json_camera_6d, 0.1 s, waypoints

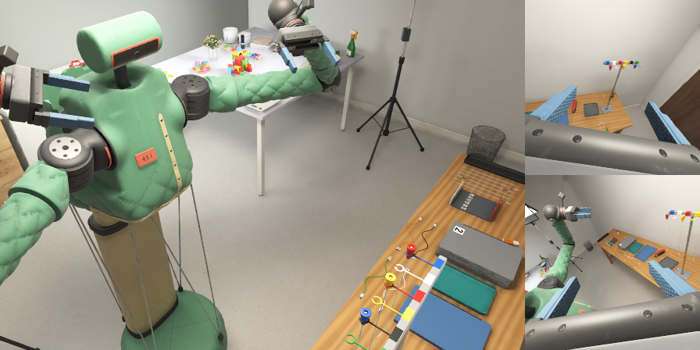R -342 -137 775, 84 8 54, 34 70 -62, 110. L 133 -285 1036, 36 82 -44, -92 23 -32, 110. Camera 2061, 0 -79 -61
{"right": {"position": [-0.342, -0.137, 0.775], "rotation": [0.428, -0.707, -0.564, 0.339, 0.703, -0.625], "gripper": 0.110}, "left": {"position": [0.133, -0.285, 1.036], "rotation": [0.164, -0.521, -0.838, -0.920, 0.225, -0.320], "gripper": 0.110}}

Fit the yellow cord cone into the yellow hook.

{"right": {"position": [-0.342, -0.136, 0.774], "rotation": [0.426, -0.707, -0.564, 0.338, 0.703, -0.625], "gripper": 0.110}, "left": {"position": [0.141, -0.245, 1.006], "rotation": [0.169, -0.515, -0.840, -0.917, 0.231, -0.326], "gripper": 0.110}}
